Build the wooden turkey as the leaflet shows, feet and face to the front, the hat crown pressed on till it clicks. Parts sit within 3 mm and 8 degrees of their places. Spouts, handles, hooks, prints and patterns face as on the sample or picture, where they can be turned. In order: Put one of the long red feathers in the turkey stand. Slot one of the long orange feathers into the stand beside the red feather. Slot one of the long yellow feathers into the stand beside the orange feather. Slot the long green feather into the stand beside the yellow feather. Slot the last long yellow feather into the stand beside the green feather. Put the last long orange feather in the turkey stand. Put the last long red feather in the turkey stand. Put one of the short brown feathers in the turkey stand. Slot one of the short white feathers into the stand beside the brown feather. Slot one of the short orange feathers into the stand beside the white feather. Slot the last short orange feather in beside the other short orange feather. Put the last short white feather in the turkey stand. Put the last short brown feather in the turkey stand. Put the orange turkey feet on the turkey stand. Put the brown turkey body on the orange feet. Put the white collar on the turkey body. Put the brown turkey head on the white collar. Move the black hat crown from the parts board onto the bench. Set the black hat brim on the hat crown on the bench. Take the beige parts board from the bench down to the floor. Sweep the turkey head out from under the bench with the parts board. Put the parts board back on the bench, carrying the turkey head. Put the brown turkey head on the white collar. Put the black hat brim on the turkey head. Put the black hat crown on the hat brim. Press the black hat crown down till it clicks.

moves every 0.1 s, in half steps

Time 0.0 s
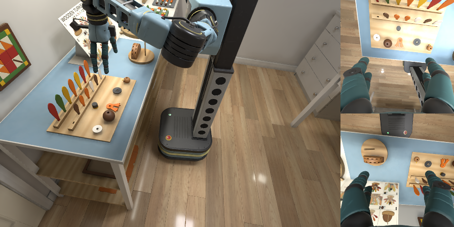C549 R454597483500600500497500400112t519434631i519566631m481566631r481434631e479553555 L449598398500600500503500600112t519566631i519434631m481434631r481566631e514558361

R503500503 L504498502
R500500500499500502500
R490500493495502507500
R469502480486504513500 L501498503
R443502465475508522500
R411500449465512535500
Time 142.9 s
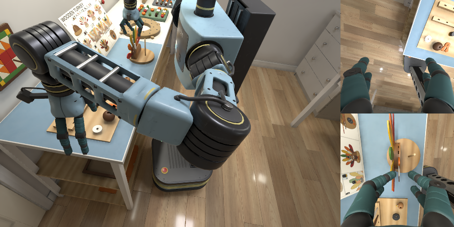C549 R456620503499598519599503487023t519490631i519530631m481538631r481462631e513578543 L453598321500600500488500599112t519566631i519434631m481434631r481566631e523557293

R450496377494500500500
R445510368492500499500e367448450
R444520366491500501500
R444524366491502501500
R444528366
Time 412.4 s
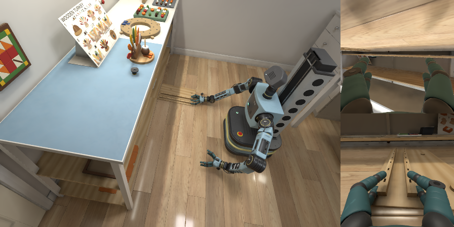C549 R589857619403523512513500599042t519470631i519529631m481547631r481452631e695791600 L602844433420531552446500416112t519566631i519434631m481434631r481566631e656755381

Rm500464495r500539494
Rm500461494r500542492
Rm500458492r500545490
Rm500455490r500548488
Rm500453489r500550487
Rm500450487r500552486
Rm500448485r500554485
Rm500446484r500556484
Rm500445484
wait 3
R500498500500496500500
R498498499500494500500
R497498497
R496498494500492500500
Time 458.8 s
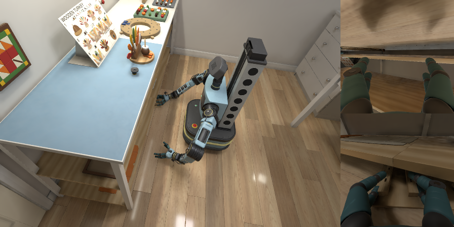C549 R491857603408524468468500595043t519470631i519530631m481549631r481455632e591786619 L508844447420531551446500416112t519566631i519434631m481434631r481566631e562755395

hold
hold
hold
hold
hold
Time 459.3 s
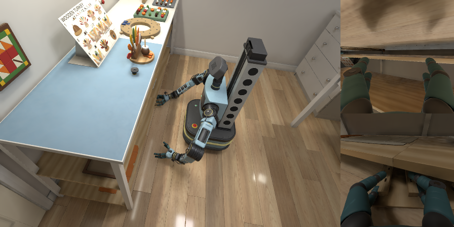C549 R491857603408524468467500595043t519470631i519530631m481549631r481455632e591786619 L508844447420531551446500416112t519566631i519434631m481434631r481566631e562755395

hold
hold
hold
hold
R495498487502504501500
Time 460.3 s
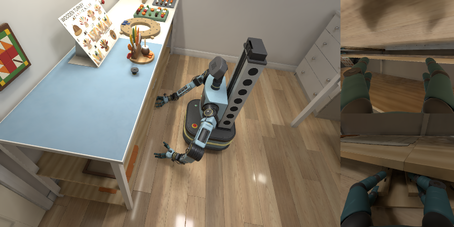C549 R489857597406524475475500597043t519470631i519530631m481548631r481454632e593789616 L508844447420531551446500416112t519566631i519434631m481434631r481566631e562755395

R490498472
hold
hold
R499498497499504502500
hold
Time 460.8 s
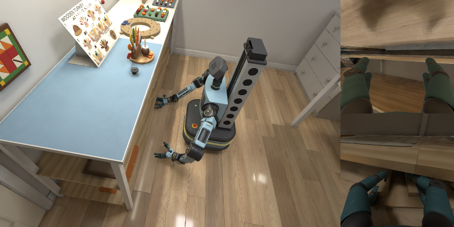C549 R488857594405524480479500598043t519470631i519530631m481548631r481454632e595791613 L508844447420531551446500416112t519566631i519434631m481434631r481566631e562755395

hold
hold
hold
hold
hold
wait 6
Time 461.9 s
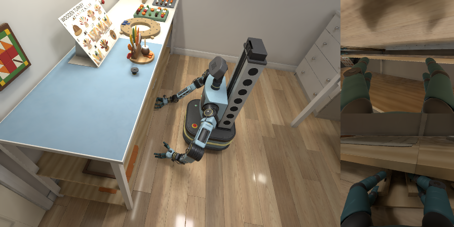C549 R488857594405523480480500598043t519470631i519530631m481548631r481454632e595792612 L508844447420531551446500416112t519566631i519434631m481434631r481566631e562755395

hold
hold
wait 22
R500498494
R499498487500498500500
R500498480
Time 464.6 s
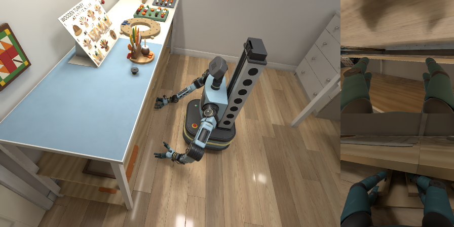C549 R488857593405523481480500598043t519470631i519530631m481548631r481454632e595792612 L508844447420531551446500416112t519566631i519434631m481434631r481566631e562755395

R499498478
R499498478500496500500
R499498478
R501498477
R499496476500494500500
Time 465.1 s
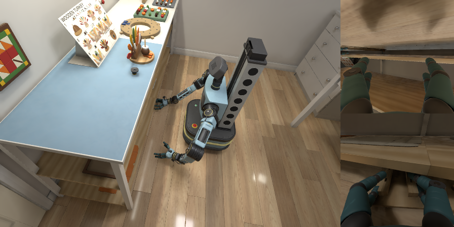C549 R487858589405524481480500598043t519470631i519530631m481548631r481454632e596793610 L508844447420531551446500416112t519566631i519434631m481434631r481566631e562755395

R500496474
R500496474500492500500
R500496474
R500498474
R500498474502492501500
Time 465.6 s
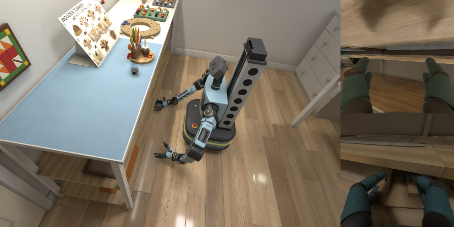C549 R487858585405524480480500598043t519470631i519530631m481548631r481454632e596795608 L508844447420531551446500416112t519566631i519434631m481434631r481566631e562755395

R500498474502490501500
R499498471
R499498471499490502500
R499498471
R500498474500490500500
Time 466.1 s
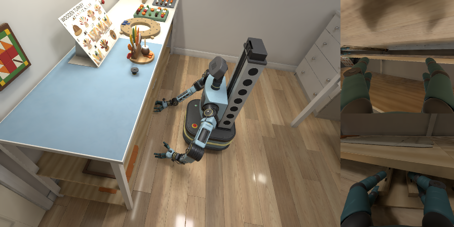C549 R487858580405523479478500598043t519470631i519530631m481549631r481455632e596796607 L508844447420531551446500416112t519566631i519434631m481434631r481566631e562755395

hold
hold
hold
hold
hold
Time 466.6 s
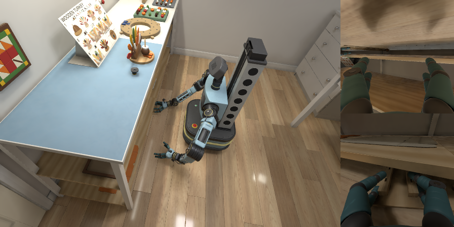C549 R487858579405524478477500597043t519470631i519530631m481549631r481455632e596796606 L508844447420531551446500416112t519566631i519434631m481434631r481566631e562755395

hold
hold
hold
hold
hold
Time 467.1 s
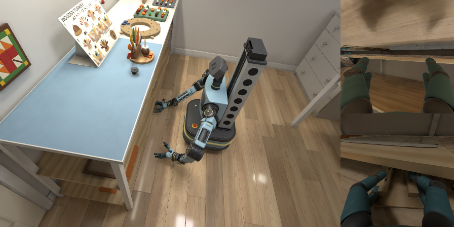C549 R487858579406524477477500597043t519470631i519530631m481549631r481455632e596796606 L508844447420531551446500416112t519566631i519434631m481434631r481566631e562755395

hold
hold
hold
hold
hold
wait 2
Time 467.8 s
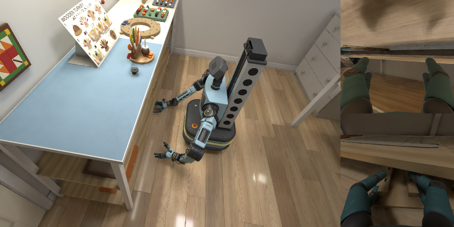C549 R487858578406524476475500597043t519470631i519530631m481548631r481454632e595795607 L508844447420531551446500416112t519566631i519434631m481434631r481566631e562755395

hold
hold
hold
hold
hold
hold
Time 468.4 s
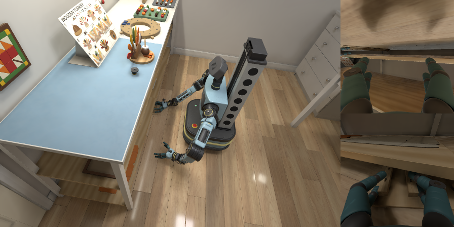C549 R487858578406524476475500597043t519470631i519530631m481548631r481454632e595795607 L508844447420531551446500416112t519566631i519434631m481434631r481566631e562755395

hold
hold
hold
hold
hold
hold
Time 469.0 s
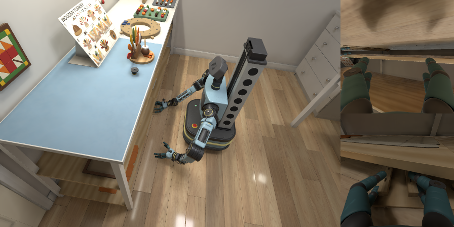C549 R487858578406524475475500597043t519470631i519530631m481548631r481454632e595795607 L508844447420531551446500416112t519566631i519434631m481434631r481566631e562755395

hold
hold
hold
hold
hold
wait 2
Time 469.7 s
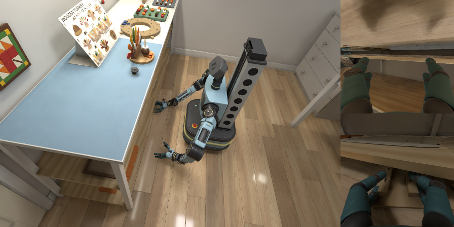C549 R487858578406524475474500597043t519470631i519530631m481548631r481454632e595795607 L508844447420531551446500416112t519566631i519434631m481434631r481566631e562755395

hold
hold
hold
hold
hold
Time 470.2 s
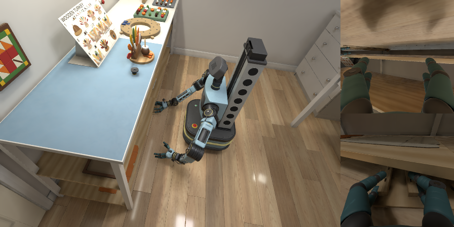C549 R487858578406524475474500597043t519470631i519530631m481548631r481454632e595795607 L508844447420531551446500416112t519566631i519434631m481434631r481566631e562755395

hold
R501498498
hold
R500498494500498500500
R500498494500496500500
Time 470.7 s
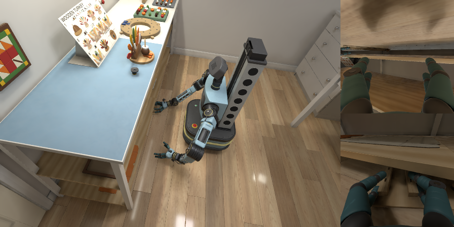C549 R487858578406524475474500597043t519470631i519530631m481549631r481455632e595795607 L508844447420531551446500416112t519566631i519434631m481434631r481566631e562755395

R501498492500494500500
R503498493
R504498491501492503500
R504498491
R502498490500490500500
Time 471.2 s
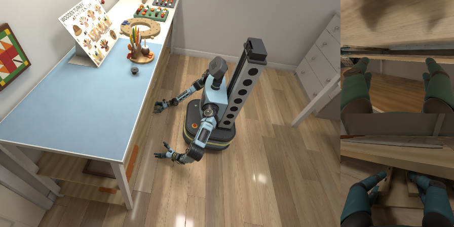C549 R487858577407523473472500596043t519470631i519530631m481549631r481455632e595795608 L508844447420531551446500416112t519566631i519434631m481434631r481566631e562755395

R502496490500490500500
R502496490500490500500
R502496490500490500500
R502496490500488500500
R502496490
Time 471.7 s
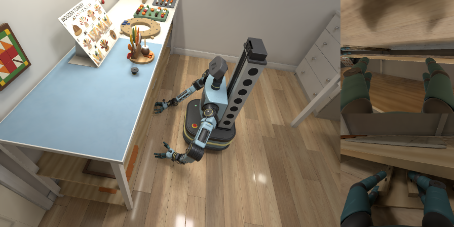C549 R488858575407524471470500595043t519470631i519530631m481549631r481455632e594794608 L508844447420531551446500416112t519566631i519434631m481434631r481566631e562755395

R503496488502488501500
R503496488502486501500
hold
R504496491500486500500
R504496491
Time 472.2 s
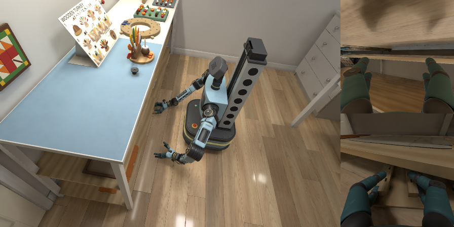C549 R488858574409524467466500594043t519470631i519530631m481549631r481455632e593794609 L508844447420531551446500416112t519566631i519434631m481434631r481566631e562755395

R502496490500488500500
R503496488499488502500
R502496490499486502500
R502496490
R502496490502486501500
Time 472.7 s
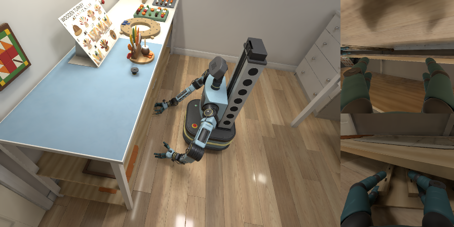C549 R488858573410523464463500593043t519470631i519530631m481549631r481455632e592793610 L508844447420531551446500416112t519566631i519434631m481434631r481566631e562755395

R502496490
hold
R502496494500490500500
hold
R502496496
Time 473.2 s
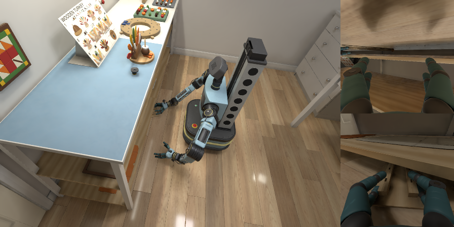C549 R489858572411524462461500592043t519470631i519530631m481549631r481455632e591792610 L508844447420531551446500416112t519566631i519434631m481434631r481566631e562755395

hold
hold
hold
hold
hold
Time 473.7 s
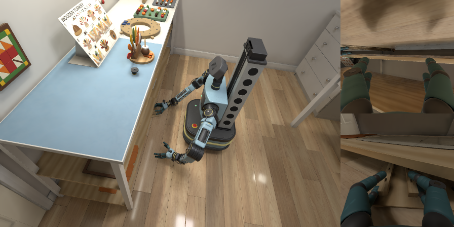C549 R489858571411524461460500592043t519470631i519530631m481549631r481455632e591792611 L508844447420531551446500416112t519566631i519434631m481434631r481566631e562755395

hold
hold
hold
hold
hold
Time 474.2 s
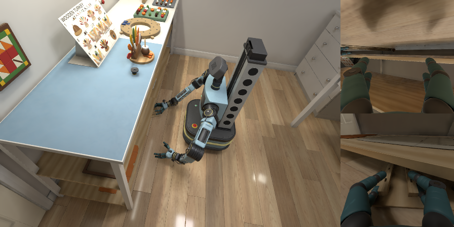C549 R489857571411524461459500591043t519470631i519530631m481548631r481454632e590792611 L508844447420531551446500416112t519566631i519434631m481434631r481566631e562755395

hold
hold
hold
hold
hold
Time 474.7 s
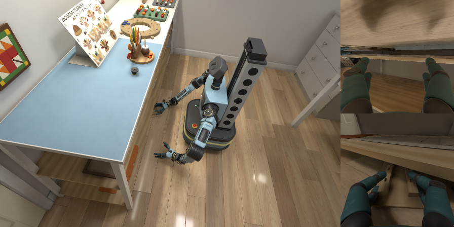C549 R489857571412524460459500591043t519470631i519530631m481548631r481454632e590792611 L508844447420531551446500416112t519566631i519434631m481434631r481566631e562755395

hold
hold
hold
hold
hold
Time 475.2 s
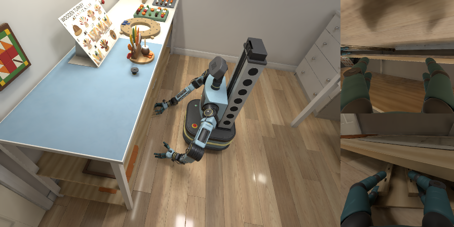C549 R489857571412524460459500591043t519470631i519530631m481548631r481454632e590792611 L508844447420531551446500416112t519566631i519434631m481434631r481566631e562755395

R499498502 B500501500
R500498504 B500502500
R501498507 B500503500
R502496512 B500505500
R503496514 B500506500
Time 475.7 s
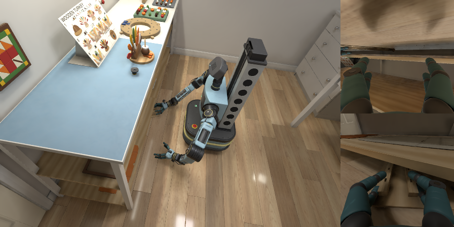C549 R489857571412524460458500591043t519470631i519530631m481548631r481454632e590791610 L507844445420531551446500416112t519566631i519434631m481434631r481566631e562755394

R503496519 B500508500
R502498520 B500509500
R503498523 B500510500
R504498526 B500510500
R503498529 B500511500
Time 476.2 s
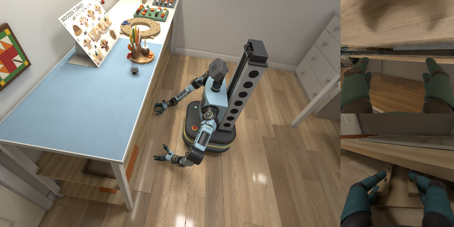C549 R489857570412524460458500591043t519470631i519530631m481548631r481454632e589790608 L507844440420531551446500416112t519566631i519434631m481434631r481566631e561755389

R504498532 B500513500
R504498536 B500514500
R504498536 B500515500
R505498539 B500515500
R505498539 B500516500
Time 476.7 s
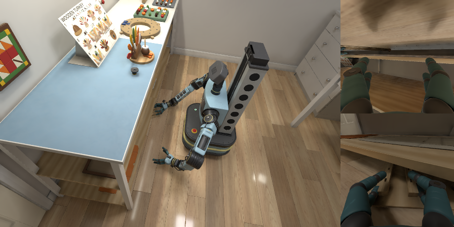C549 R489857570412524460458500591043t519470631i519530631m481548631r481454632e588788603 L506844433420531551446500416112t519566631i519434631m481434631r481566631e560755382

R506498542 B500516500
R505496544 B500517500
R505496544 B500517500
R507496546 B500517500
R507498546 B500517500
